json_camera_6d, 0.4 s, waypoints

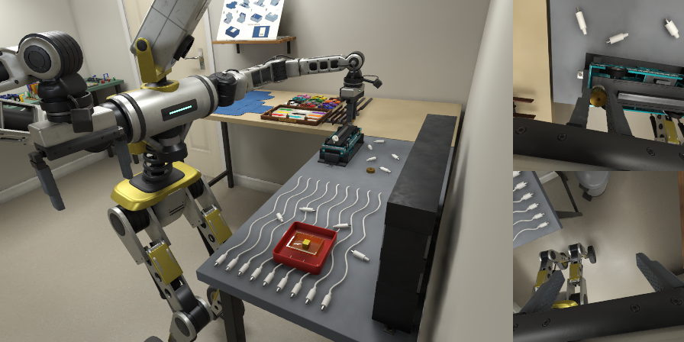R -272 25 553, 7 89 45, -63 39 -68, 110. L 361 -202 1254, 6 89 45, -59 39 -70, 24. Base. Camera 510, -7 -89 -45
{"right": {"position": [-0.272, 0.025, 0.553], "rotation": [0.774, 0.238, -0.586, -0.629, 0.385, -0.675], "gripper": 0.110}, "left": {"position": [0.361, -0.202, 1.254], "rotation": [0.803, 0.219, -0.554, -0.592, 0.393, -0.704], "gripper": 0.024}, "base": [0.000, 0.000, 0.000]}

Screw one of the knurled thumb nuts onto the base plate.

{"right": {"position": [-0.272, 0.025, 0.553], "rotation": [0.774, 0.238, -0.586, -0.629, 0.385, -0.675], "gripper": 0.110}, "left": {"position": [0.362, -0.195, 1.258], "rotation": [0.803, 0.219, -0.554, -0.592, 0.393, -0.704], "gripper": 0.019}, "base": [0.000, 0.000, 0.000]}
